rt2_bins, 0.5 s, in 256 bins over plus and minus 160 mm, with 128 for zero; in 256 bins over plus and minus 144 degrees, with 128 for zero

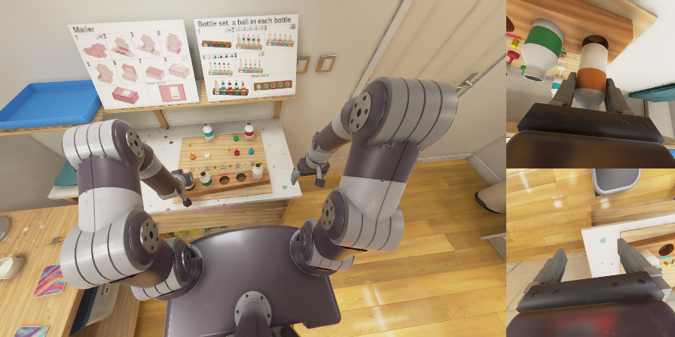R 319 -263 203, 0 0 -100, 0 100 0, 94. L 433 252 136, 64 11 -76, -17 99 0, 52. Base. Camera 11 -9 803, 54 -7 -84, -13 -99 0

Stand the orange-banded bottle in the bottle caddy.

0 128 128 128 128 128 128 0 128 128 100 128 128 128 147 128 128 128
